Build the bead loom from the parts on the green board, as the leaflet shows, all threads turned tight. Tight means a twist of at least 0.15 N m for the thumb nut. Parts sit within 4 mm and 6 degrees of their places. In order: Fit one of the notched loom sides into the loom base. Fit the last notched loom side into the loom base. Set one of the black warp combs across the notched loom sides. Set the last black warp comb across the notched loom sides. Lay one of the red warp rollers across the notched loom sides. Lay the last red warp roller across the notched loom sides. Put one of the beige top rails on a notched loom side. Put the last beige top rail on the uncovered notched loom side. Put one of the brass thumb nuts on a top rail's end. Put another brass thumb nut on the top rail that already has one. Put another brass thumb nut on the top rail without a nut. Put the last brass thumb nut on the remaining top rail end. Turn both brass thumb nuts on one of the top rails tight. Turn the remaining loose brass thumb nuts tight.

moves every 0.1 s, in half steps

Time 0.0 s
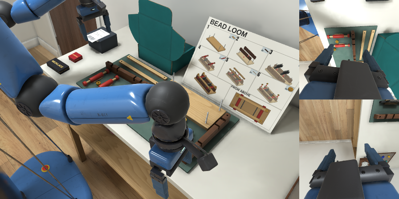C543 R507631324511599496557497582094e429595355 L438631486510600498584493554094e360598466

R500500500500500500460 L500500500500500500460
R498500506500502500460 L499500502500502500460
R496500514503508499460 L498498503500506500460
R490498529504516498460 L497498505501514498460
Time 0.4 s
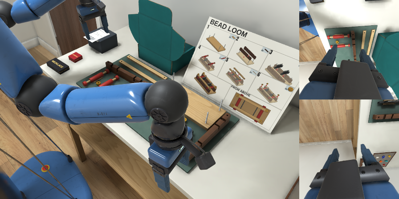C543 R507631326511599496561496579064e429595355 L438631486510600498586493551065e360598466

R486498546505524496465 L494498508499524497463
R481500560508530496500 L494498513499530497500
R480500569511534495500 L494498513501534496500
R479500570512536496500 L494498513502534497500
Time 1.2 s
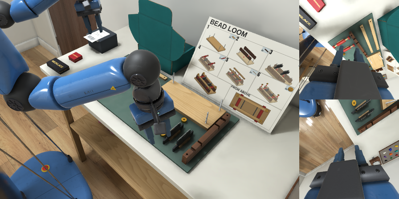C543 R499631355517598503591483537036e416601365 L435630492514599494599487503036e357599468

R479498570514536497500 L493498514502536497500
R479500570513536499500 L493498514502534494500
R479500570513536499500 L494498513502534494500
R479500570514536500500 L494498513503534495500
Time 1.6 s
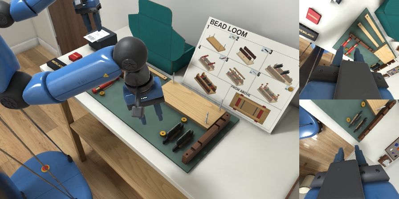C543 R495631369520598507597479513036e409603369 L434630494515598491596483480036e356599469

R480500569514536500500 L493496514503536495500
R480500569514536500500 L492498512503536495500
R479500570514536500500 L494498513503534492500
R479498570514536500500 L494498513503534492500
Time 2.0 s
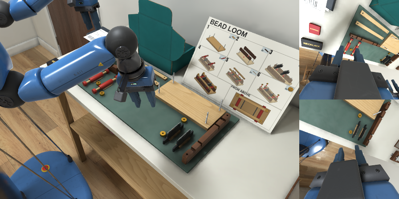C543 R490631386523597512596480480036e403604371 L432629498518598489585479451036e355599471

R480498569514536500500 L494496513504536493500
R480500569516536501500 L494496513504536493500
R480500569515534503500 L494498513504534493500
R479500570515534503500 L494498513504534493500
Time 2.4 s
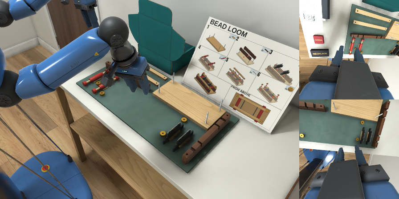C543 R485631401526595515587484453036e399604372 L431629501519597487568477430036e354599472

R479498570516536501500 L493498514504534493500
R480498569518536502500 L493498514504534493500
R479498568517534504500 L494498513504534493500
R480500566517532504500 L494496513504532493500
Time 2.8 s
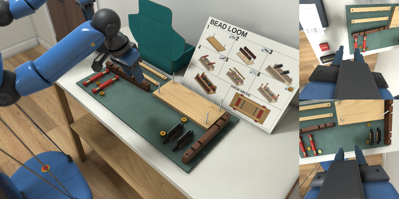C543 R481630417529594520572493431036e397604373 L430628504521597485546477414036e353599473

R482500563515530503500 L495496511503530492500
R486500549512524503500 L497498508502524494500
R490498532508516503500 L498500506502516497500
R494498516504508501500
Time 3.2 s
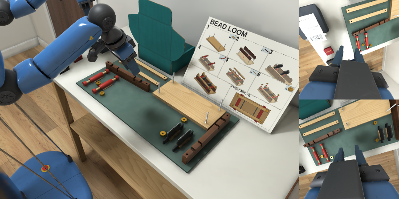C543 R478630426530593522560499420036e397604374 L429628505522596483531477408036e353599474

L498500499501502498500
R500500500 L498498499
hold
hold
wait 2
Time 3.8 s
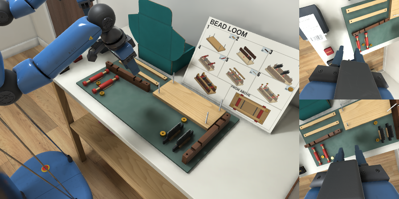C543 R478631426530593522559500420036e397604374 L429628505523596484530477407036e353599474

L500500500 B500495501
B501487503
B502477506
B503469508
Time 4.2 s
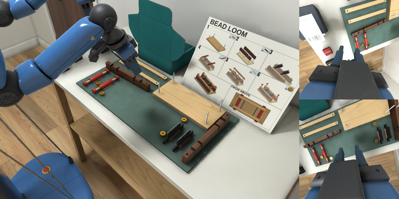C543 R480630425531593522560499420036e400604370 L430628503523596483531477408036e356599470

B504462510
B505456512
B506450513
B506445514
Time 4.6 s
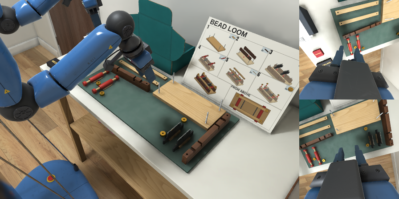C543 R493631415529593523563500422036e414604358 L441628491523596485534477409036e366599456

B506442515
B506440516
B506439516
B506440516
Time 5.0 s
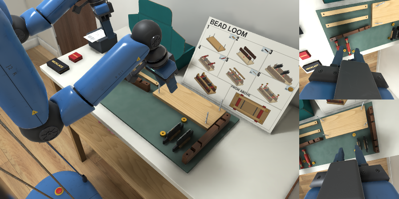C543 R510631402528593525567500425036e434604342 L454628476524596486539477411036e381599438

B506441515
B506444515
B506448514
B505453512
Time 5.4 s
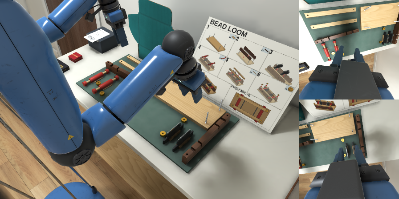C543 R526631392527593526570500428036e454604328 L466628464525596487542477412036e397599421

B504459511
B503466509
B503474507
B502482505
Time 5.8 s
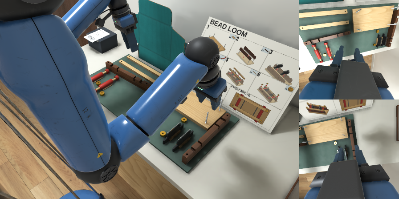C543 R539631385526593527572500431036e467604320 L477628454525596488545477414036e407599411

B501491503
hold
hold
hold
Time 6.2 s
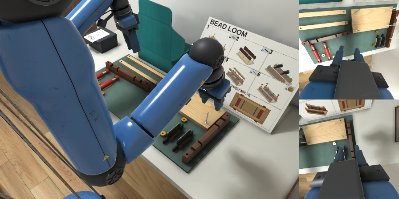C543 R540631384526593527572500431036e469604318 L478628454525596488546477414036e408599410

hold
hold
hold
R501504498 L501502498 B500500500
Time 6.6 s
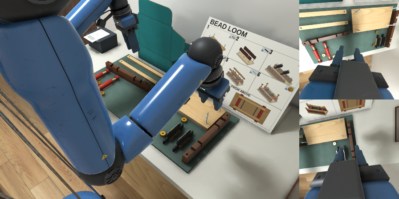C543 R539631384526593527572500431036e469604318 L478628454525596488546477414036e408599410

R499512502e500514500 L499514502e500514500
R497526501e502530501 L496528502e500530500
R497540501e500540500 L497540501e500540500
R500550500e498542499 L500548500e498542499
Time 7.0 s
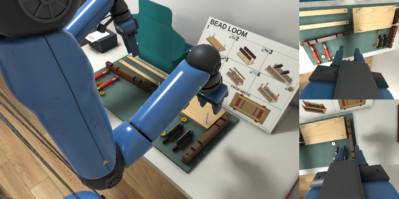C543 R539636384526593527572500431036e468610318 L477634454525596488546477414036e408605410

R501552498e497542498 L503552499e498542499
R501546498e498540499 L503544499e500542500
R500538500e500540500 L501538498e500540500
R499536502e502540501 L498538499e500540500
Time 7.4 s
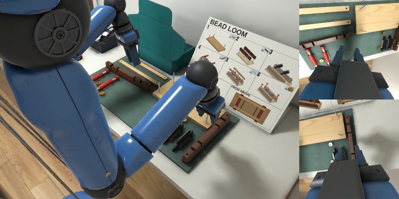C543 R540646384526593527572500431036e468619318 L478643454525596488546477414036e408614409

R499536502e502540501 L497538501e500540500
R500538500e500540500 L499538502e500540500
R501538498e500540500 L500538500e500540500
R501540498e500540500 L501540498e500540500
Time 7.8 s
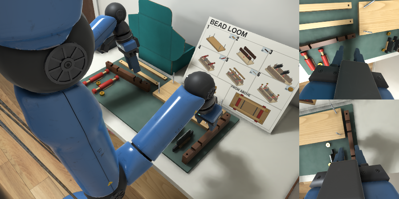C543 R539654385526593527572500431036e468628318 L478652454525596488546477414036e408623409

R500538500e500540500 L501538498e500540500
R498530499e503540502 L500528500e503540502
R500514500e503528502 L500514500e503526502
hold
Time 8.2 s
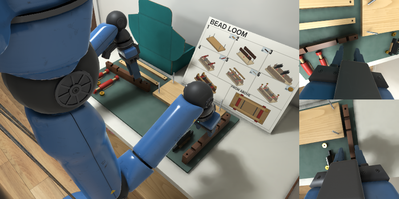C543 R539662384526593527572500431036e469636319 L478659454525596488546477414036e408631410

hold
L498500499
hold
hold
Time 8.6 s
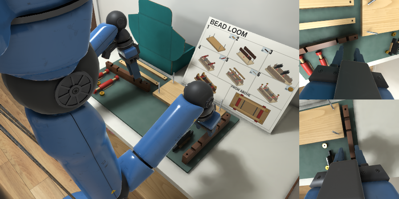C543 R540662384526593527572500431036e469636319 L478659454525596488546477414036e408630410

R500506500
R504516498499502502500
R508530498
R513542502499502502500
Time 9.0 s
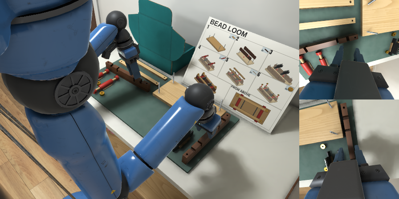C543 R541665384526593526572500430036e469636319 L478659454525596488546477414036e408630410

R514542504
R511532505
R505518503
hold
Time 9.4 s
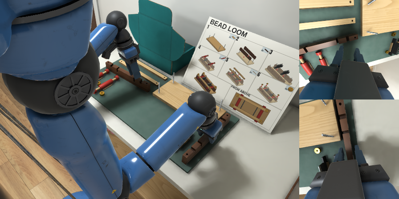C543 R543673385525593526571500430036e469636319 L478659454525596488546477414036e408630410

hold
R500498500500500500464
hold
R500500500
hold
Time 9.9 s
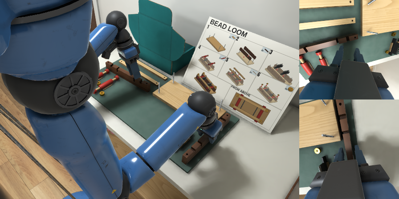C543 R543673385525593526571500430032e469636319 L478659454525596488546477414036e408630410

hold
hold
hold
hold
R500486500 L498500503501504498500
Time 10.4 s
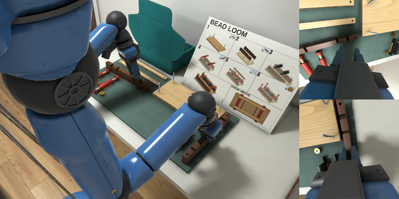C543 R543673385525593526571500430017e469636319 L478659454525596488546477414036e408630410

R500470500 L496500507502510497500
R500444500 L491498510505518496500
R499420502 L486498517506526494500
R498408506498496499500 L485496522507530493500
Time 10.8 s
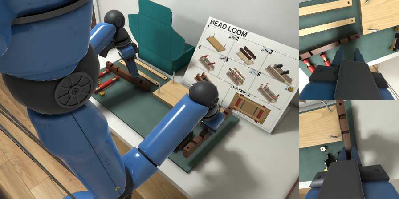C543 R543661385525593526571500430017e472635321 L476659456527596487533479408036e407631410

R499408512497490501500 L484496523510534492500
R500428522497482501500 L483498525510536492500
R498452532496474499500 L484498523510534492500
R498476539496468499500 L483498522510534492500
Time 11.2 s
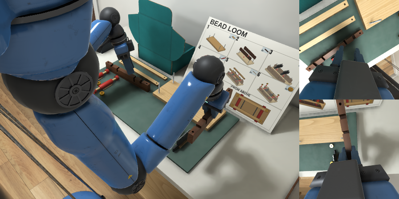C543 R543645390522594527580498440017e480633329 L472658461529595487507484401036e406630412

R496494541496466499500 L483498522510534492500
R496502541497466501500 L483496522511534491500
R496502541498466499500 L483496522511534491500
R498502542498464499500 L483498522510536492500
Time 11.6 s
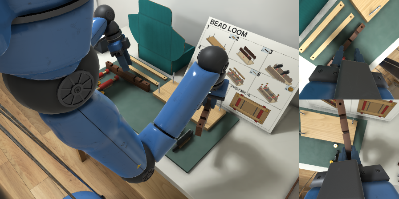C543 R542645399515595529593497463017e484631334 L469658466532594486480493402036e405630414

R496502541498464499500 L483498525510534492500
R496502541498466499500 L484496523513534492500
R496502541498466499500 L484496523513534492500
R496502541498464499500 L483496522511534491500
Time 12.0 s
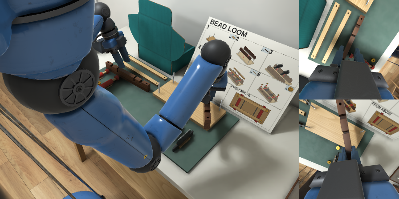C543 R541646408507595530599496489017e488628340 L465657472534593486455503411036e404629417

R496502541500466500500 L484500520510532492500
R495502540499466502500 L489512512503528499500
R495502540499464502500 L494522506494522506500
R496502541499466502500 L498520499490512508500
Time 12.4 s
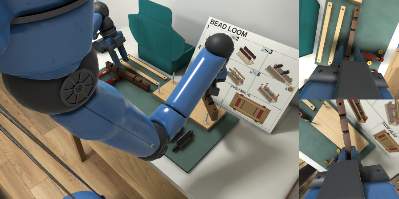C543 R540647417498595530599496517017e493625346 L463660475532593480437505423036e405628421

R496502541501466503500 L502514497493502507500
R496502538501466503500 L502508497495500504500
R496502538501466503500
R496500538502466504500
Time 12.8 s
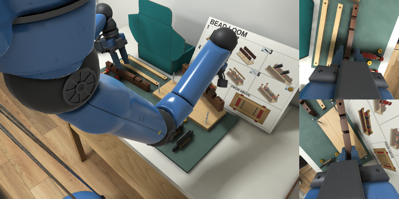C543 R540648426489595528591499542017e497619353 L463662474529593476435500424036e406627422

R496500538504466505500
R496502538505466503500
R495502535503468502500
R496504531503474502500
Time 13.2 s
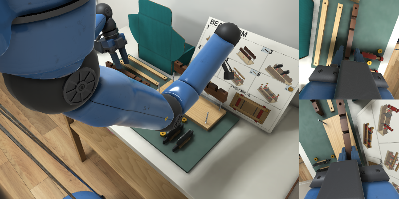C543 R539648434480594526579500561017e502613360 L463662474529593476435500424036e406627422

R499506523503480502500
R499514512502488501500
R499520504502496501500
R497514501
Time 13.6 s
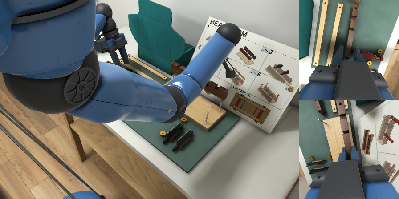C543 R539652439475593525570500571017e503610363 L463662474529593476436500424036e406627422

R498502499500500500500
hold
hold
hold
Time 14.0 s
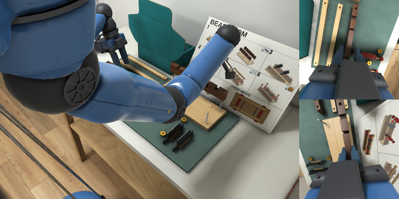C543 R538652438475593525570500571017e503610363 L463662474529593476436500424036e406627422

R501502498 L502508497
R503504499 L507520493
R503508499 L512534489
R501508498 L513542487
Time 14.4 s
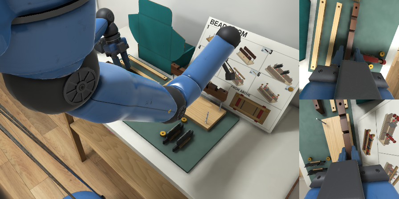C543 R539654439475593525570500571017e503610363 L465666473529593475435500424036e406627421

R500510500 L511538488
R500512500 L507526493
L502512497
hold
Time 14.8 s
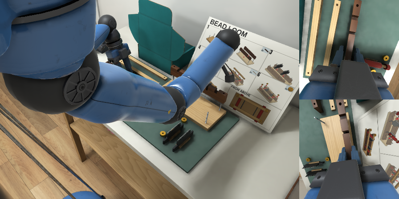C543 R539656439475593525570500571017e503611363 L466672471529593476435500424036e406628419

hold
L500498500500500500464
hold
hold
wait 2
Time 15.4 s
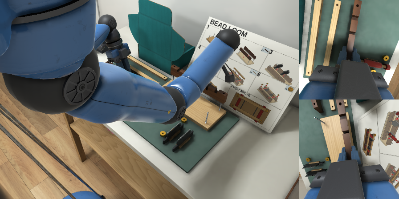C543 R539656438475593525570500571017e503611362 L466672471529593476435500424018e406628419

hold
hold
hold
R498512499
R498526499
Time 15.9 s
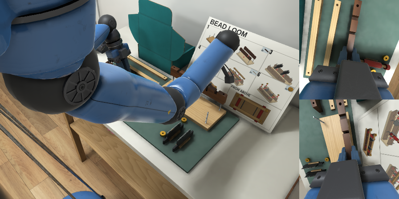C543 R539658438474593525570500571017e503611362 L466672471529593476436500424017e406628419

R498540499
R500546500
R500540500
R500530500500500500515
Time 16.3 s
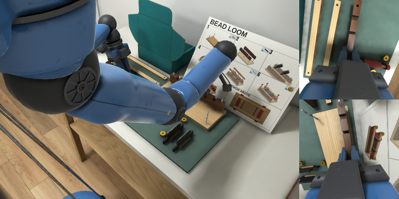C543 R539667438474593525570500571017e503611362 L466672471529593475435500424017e406628419

R500516500
hold
hold
R499498497
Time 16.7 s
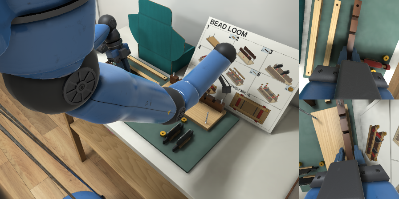C543 R539668439474593525570500571032e503611362 L466672471529593476435500424017e406628419

R499488497
R499474497500500500492
R497456493498506499500
R495446487498512499500
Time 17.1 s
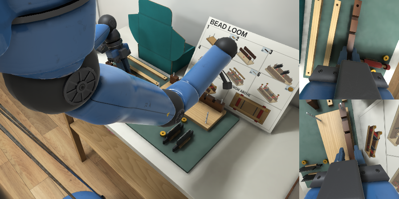C543 R538661437476594525572500569030e502612361 L466672471529593475435500424017e406628419

R491458474496518499500
R487480465493524500500
R486492459494530498500 L500488500504500498500
R484498456494534498500 L500472500506500494500
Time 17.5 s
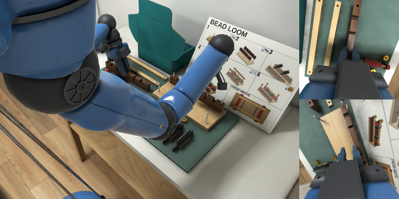C543 R536657430482595526585502553024e498618356 L466671471530593477436502424017e406628419

R484500453494536498500 L502448501511500491500
R484498456494534498500 L503426502514500486500
R484498456494534498500 L509418497514500486500
R484500456495534497500 L518422491513500487500
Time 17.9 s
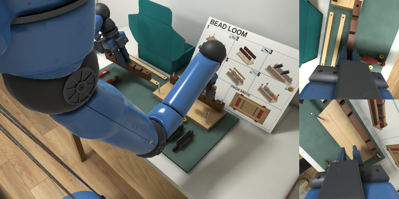C543 R532657420491596525596502528024e491625347 L468655471539591487437516424017e404630417

R484500456497534498500 L537446474507502493500
R485498454498536499500 L553472454
R485500454498536499500 L567486439498502503500
R485500454498534499500 L573494434494504506500
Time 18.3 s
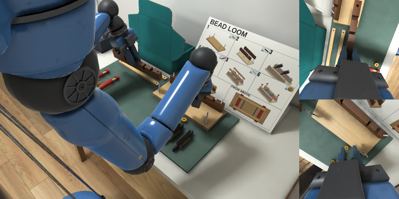C543 R529656410499597525600501501024e484630339 L480649461538591487435517426017e408629414

R484498456499534497500 L577498432494504506500
R484498456499536497500 L577498432494502506500
R484498456501534498500 L575496432494502506500
R484498456501534498500 L575496432492504504500
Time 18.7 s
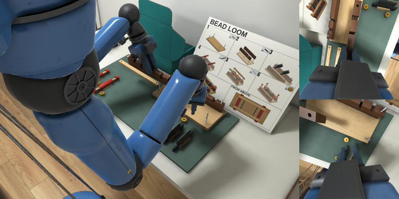C543 R525656400507597525597499475024e476633330 L497649446534592482433510426017e417627413

R485498454502536497500 L576496430492504504500
R484498456504534498500 L576496430494502506500
R484498456504534498500 L575496432494502506500
R484498456506534499500 L572496435495504504500
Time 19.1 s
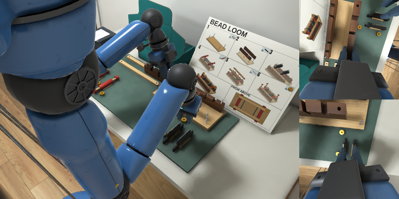C543 R522656390516596525587498450024e469635321 L514649430529593477431503428017e428622411

R484500456507534497500 L561500445495504504500
R487500458507532497500 L545504458496502502500
R489506466504526498500 L526512476497500501500
R490514476503518499500 L511518491
